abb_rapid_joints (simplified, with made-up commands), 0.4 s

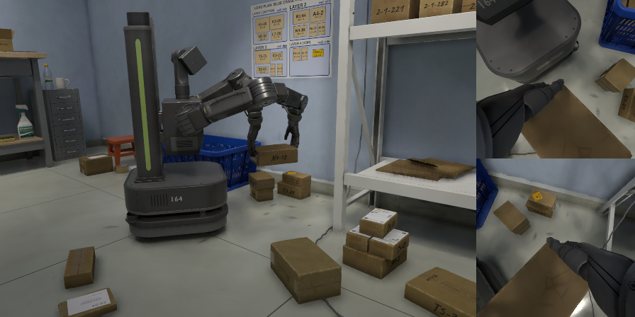R joints 114 23 -118 81 -51 76 -145, 490 -68 378, -72 2 -70, 68 27 -69, 22, tips 58 74 73, 26 105 95, 5 112 100, -17 105 96, -38 89 83. L joints 121 -8 -108 95 -65 81 99, 396 -79 377, 68 22 -70, 72 -8 69, 21, tips 57 -74 72, 26 -105 94, 5 -111 100, -17 -105 96, -38 -89 83. Torso joints 52. Base. Camera 34 -1617 673, 16 96 -22, 99 -17 -3
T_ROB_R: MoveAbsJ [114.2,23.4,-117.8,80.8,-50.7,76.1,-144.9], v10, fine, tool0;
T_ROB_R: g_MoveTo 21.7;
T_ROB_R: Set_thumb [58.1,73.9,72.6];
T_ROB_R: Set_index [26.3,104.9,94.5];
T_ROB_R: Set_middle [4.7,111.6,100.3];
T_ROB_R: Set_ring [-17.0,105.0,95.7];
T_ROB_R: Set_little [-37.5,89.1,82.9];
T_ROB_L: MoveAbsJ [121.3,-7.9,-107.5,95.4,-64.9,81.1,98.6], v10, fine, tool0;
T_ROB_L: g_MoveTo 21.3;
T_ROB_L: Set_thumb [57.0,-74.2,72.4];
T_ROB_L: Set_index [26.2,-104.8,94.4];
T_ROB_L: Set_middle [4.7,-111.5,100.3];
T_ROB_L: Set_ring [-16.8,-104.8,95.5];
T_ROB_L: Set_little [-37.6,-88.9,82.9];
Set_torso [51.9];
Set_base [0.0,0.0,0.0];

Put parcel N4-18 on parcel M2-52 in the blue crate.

T_ROB_R: MoveAbsJ [114.1,23.7,-117.8,81.6,-50.0,76.6,-144.4], v600, fine, tool0;
T_ROB_R: g_MoveTo 6.7;
T_ROB_R: Set_thumb [58.2,74.0,72.5];
T_ROB_R: Set_index [25.2,92.4,100.5];
T_ROB_R: Set_middle [4.7,109.4,101.6];
T_ROB_R: Set_ring [-16.3,101.3,98.0];
T_ROB_R: Set_little [-34.7,79.5,87.8];
T_ROB_L: MoveAbsJ [121.6,-7.9,-108.1,95.3,-65.9,80.8,99.1], v600, fine, tool0;
T_ROB_L: g_MoveTo 6.7;
T_ROB_L: Set_thumb [57.2,-74.1,72.4];
T_ROB_L: Set_index [24.3,-91.1,100.8];
T_ROB_L: Set_middle [4.6,-109.9,101.4];
T_ROB_L: Set_ring [-16.0,-102.4,97.4];
T_ROB_L: Set_little [-35.4,-81.1,86.9];
Set_base [-55.6,112.6,12.4];
